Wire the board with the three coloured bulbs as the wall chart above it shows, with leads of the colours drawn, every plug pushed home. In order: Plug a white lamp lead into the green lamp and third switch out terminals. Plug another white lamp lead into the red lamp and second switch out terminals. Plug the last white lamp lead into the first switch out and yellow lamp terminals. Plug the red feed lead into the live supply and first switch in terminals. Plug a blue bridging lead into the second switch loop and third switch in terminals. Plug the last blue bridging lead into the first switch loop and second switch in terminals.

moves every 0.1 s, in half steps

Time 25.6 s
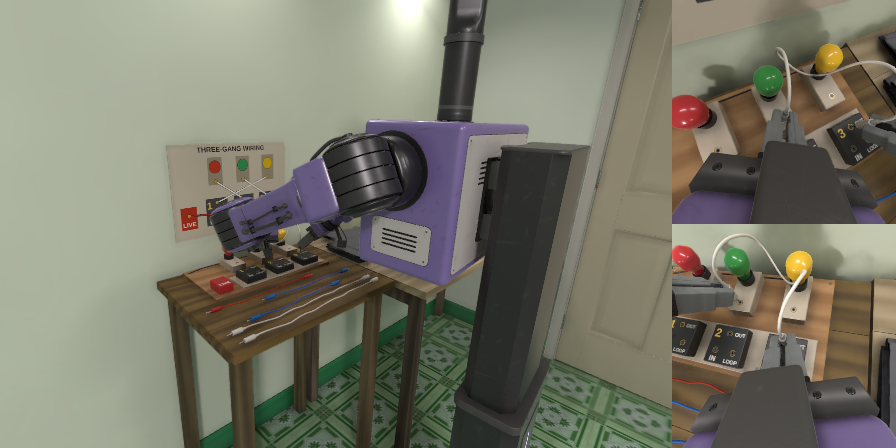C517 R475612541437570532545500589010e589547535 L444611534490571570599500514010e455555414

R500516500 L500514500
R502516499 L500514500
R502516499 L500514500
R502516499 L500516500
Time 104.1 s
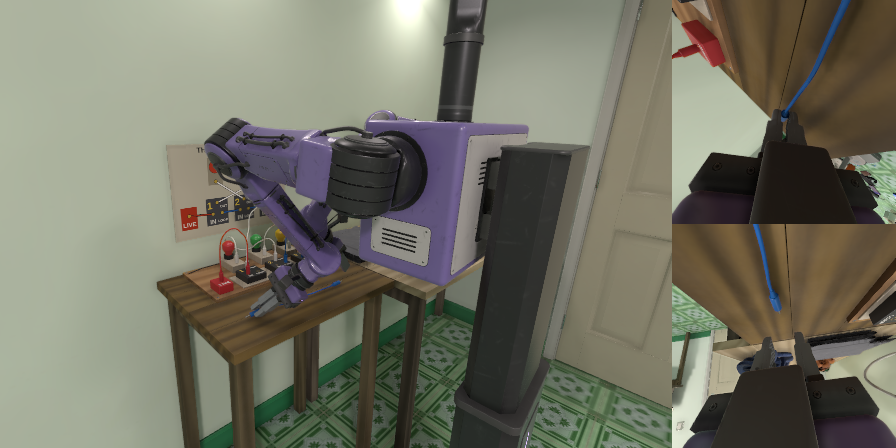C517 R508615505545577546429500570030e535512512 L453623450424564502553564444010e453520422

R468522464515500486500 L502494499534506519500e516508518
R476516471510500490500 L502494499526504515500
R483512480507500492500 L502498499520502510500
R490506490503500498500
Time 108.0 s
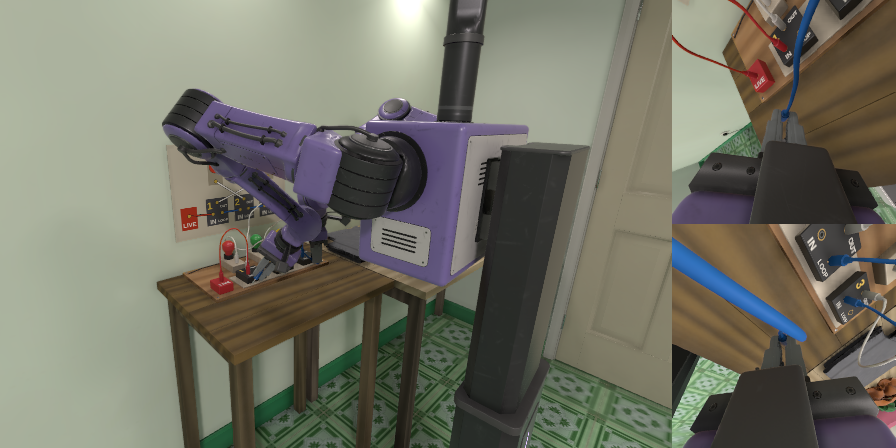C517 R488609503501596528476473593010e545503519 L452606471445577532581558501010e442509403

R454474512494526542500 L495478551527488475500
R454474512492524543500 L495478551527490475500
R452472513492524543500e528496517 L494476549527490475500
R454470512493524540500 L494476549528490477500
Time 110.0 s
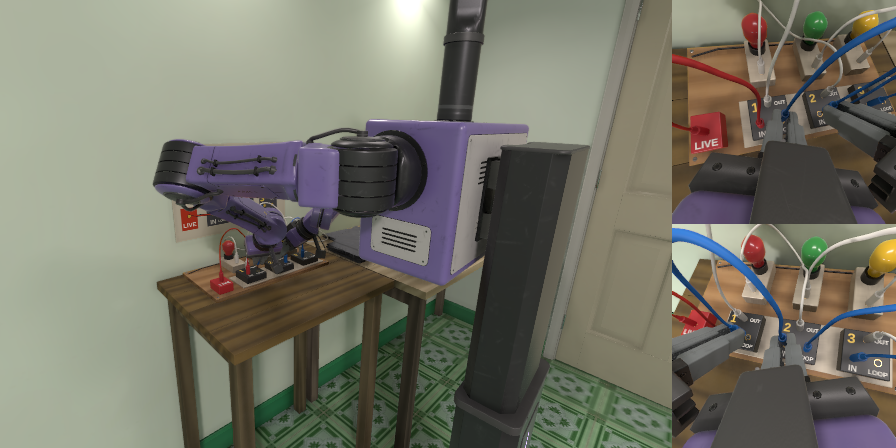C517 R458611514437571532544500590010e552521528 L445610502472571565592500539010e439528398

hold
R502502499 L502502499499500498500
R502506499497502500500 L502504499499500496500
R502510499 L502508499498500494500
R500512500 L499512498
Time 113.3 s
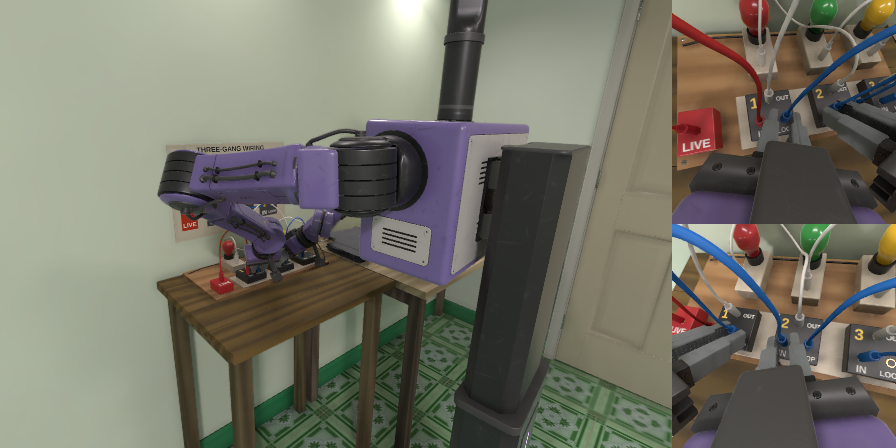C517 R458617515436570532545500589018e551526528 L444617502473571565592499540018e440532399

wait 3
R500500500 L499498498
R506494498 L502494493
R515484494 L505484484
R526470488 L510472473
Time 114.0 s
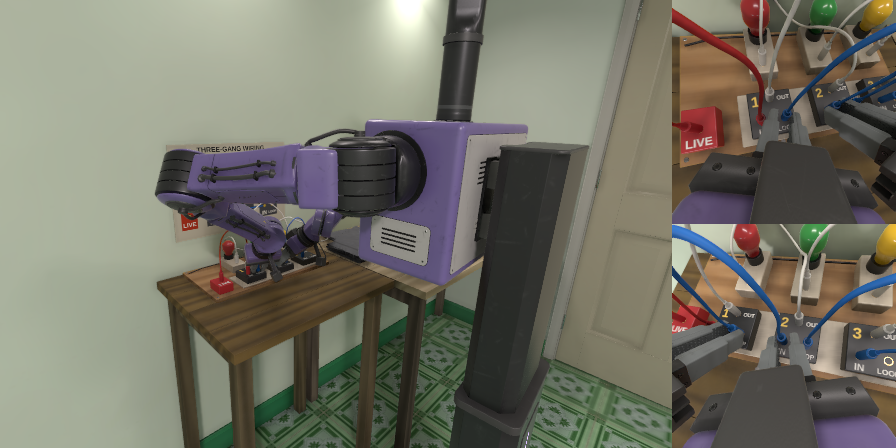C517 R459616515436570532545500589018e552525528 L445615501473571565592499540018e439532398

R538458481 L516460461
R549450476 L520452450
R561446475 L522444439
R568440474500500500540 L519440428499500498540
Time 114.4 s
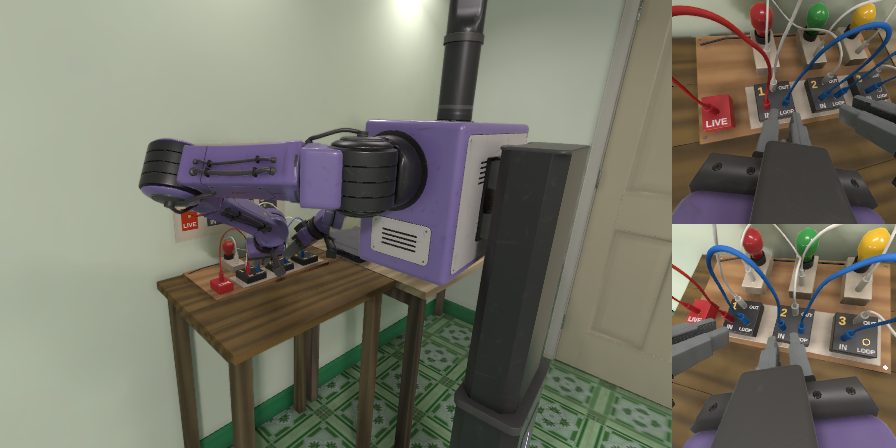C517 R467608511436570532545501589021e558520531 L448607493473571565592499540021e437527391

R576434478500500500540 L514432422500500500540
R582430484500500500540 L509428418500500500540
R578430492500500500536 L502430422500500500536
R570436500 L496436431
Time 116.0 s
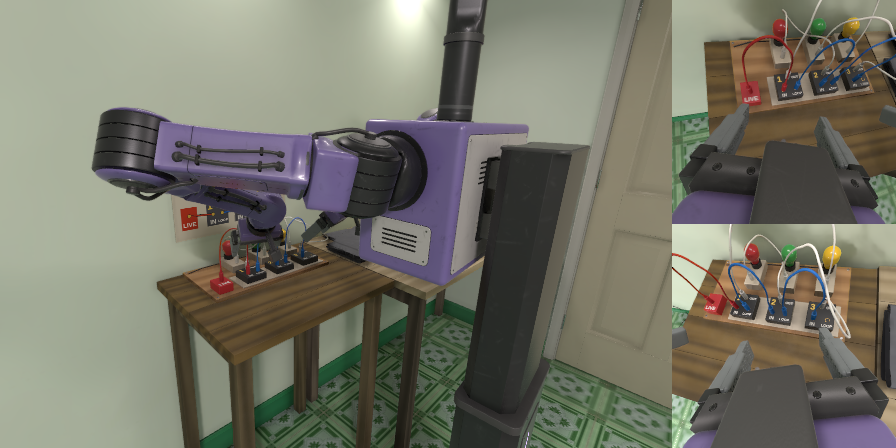C517 R486590509436570532545501589094e578508536 L448590474473571565592499540094e436517367

done
